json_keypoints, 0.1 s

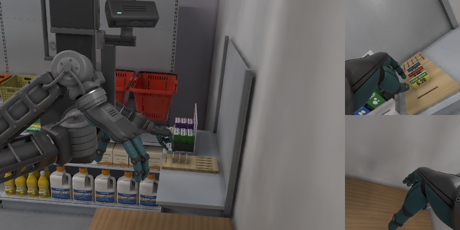R 174 -491 564, 1 0 -100, 87 -49 1, 96, tips 15 -12 123, 21 106 124, 4 106 125, -13 107 122. L 373 511 77, 39 -2 -92, -91 11 -39, 0, tips 18 -37 125, 21 -66 126, 5 -36 72, -9 -32 67. Base. Camera 211 -1143 953, 9 92 -38, 99 -7 7
{"right": {"points": [173.3, -490.1, 684.1, 123.8, -461.9, 563.6, 224.6, -519.3, 564.6], "thumb": [14.9, -12.0, 123.1], "index": [21.1, 105.7, 124.2], "middle": [3.9, 106.3, 125.3], "ring": [-12.5, 106.7, 121.6]}, "left": {"points": [326.1, 513.5, 187.8, 364.3, 511.8, 73.5, 382.5, 509.6, 81.4], "thumb": [17.7, -36.7, 125.2], "index": [20.9, -66.3, 125.7], "middle": [5.4, -35.7, 72.1], "ring": [-9.4, -32.4, 67.4]}, "base": [0.0, 0.0, 0.000]}

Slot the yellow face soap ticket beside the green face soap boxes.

{"right": {"points": [173.2, -490.3, 684.1, 123.7, -462.0, 563.6, 224.5, -519.4, 564.6]}, "left": {"points": [332.2, 488.2, 177.8, 370.1, 484.7, 63.5, 388.4, 482.5, 71.4], "index": [20.9, -66.2, 125.7], "middle": [5.4, -36.5, 71.9], "ring": [-9.2, -32.9, 66.6]}}
